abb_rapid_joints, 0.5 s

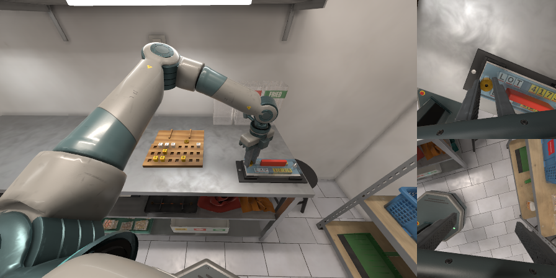R joints 31 106 -12 127 -67 97 -147, 338 -499 237, 0 0 -100, 0 -100 0, 128. L joints 107 17 -114 102 -76 68 132, 568 28 69, -1 -1 -100, 80 -59 0, 25. Torso joints 617. Base. Head 24 41. Camera 132 32 550, 69 31 -66, 41 -91 0
T_ROB_R: MoveAbsJ [31.2,106.2,-12.2,127.5,-66.7,96.7,-147.2], vmax, fine, tool0;
T_ROB_R: g_MoveTo 128.0;
T_ROB_L: MoveAbsJ [107.4,17.0,-114.1,101.8,-76.2,68.2,132.3], vmax, fine, tool0;
T_ROB_L: g_MoveTo 25.3;
Set_torso [616.9];
Set_base [0.0,0.0,0.0];
Set_head [24.0,40.9];

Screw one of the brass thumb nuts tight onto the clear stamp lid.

T_ROB_R: MoveAbsJ [31.3,106.3,-12.3,127.5,-66.7,96.7,-147.2], vmax, fine, tool0;
T_ROB_L: MoveAbsJ [103.4,18.4,-108.5,101.8,-79.6,73.3,59.1], vmax, fine, tool0;
T_ROB_L: g_MoveTo 0.0;
Set_head [23.9,40.9];
